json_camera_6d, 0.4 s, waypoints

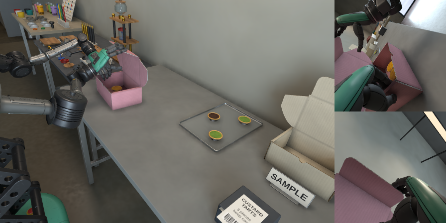R -213 -247 1037, 81 -6 58, 24 -87 -43, 77, tips 15 1 124, 21 92 125, 4 93 125, -12 93 122, -28 94 107. L -343 -185 1217, 30 79 54, -58 -30 76, 5, tips 15 -36 124, 21 -55 125, 4 -57 125, -13 -60 121, -28 -56 109. Base. Camera 594, 5 -84 -54
{"right": {"position": [-0.213, -0.247, 1.037], "rotation": [-0.532, -0.491, 0.690, 0.241, -0.869, -0.432], "gripper": 0.077, "thumb": [0.015, 0.001, 0.124], "index": [0.021, 0.092, 0.125], "middle": [0.004, 0.093, 0.125], "ring": [-0.012, 0.093, 0.122], "little": [-0.028, 0.094, 0.107]}, "left": {"position": [-0.343, -0.185, 1.217], "rotation": [-0.759, 0.539, -0.364, -0.579, -0.304, 0.757], "gripper": 0.005, "thumb": [0.015, -0.036, 0.124], "index": [0.021, -0.055, 0.125], "middle": [0.004, -0.057, 0.125], "ring": [-0.013, -0.060, 0.121], "little": [-0.028, -0.056, 0.109]}, "base": [0.000, 0.000, 0.000]}

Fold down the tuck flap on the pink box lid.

{"right": {"position": [-0.229, -0.202, 1.056], "rotation": [-0.532, -0.488, 0.692, 0.387, -0.867, -0.314], "gripper": 0.061, "thumb": [0.015, 0.000, 0.124], "index": [0.020, 0.082, 0.127], "middle": [0.004, 0.092, 0.125], "ring": [-0.012, 0.092, 0.121], "little": [-0.027, 0.095, 0.107]}, "left": {"position": [-0.342, -0.185, 1.218], "rotation": [-0.759, 0.540, -0.364, -0.579, -0.304, 0.756], "gripper": 0.000, "thumb": [0.018, -0.060, 0.114], "index": [0.020, -0.043, 0.119], "middle": [0.005, -0.050, 0.122], "ring": [-0.013, -0.059, 0.120], "little": [-0.027, -0.054, 0.109]}, "base": [0.000, 0.000, 0.000]}
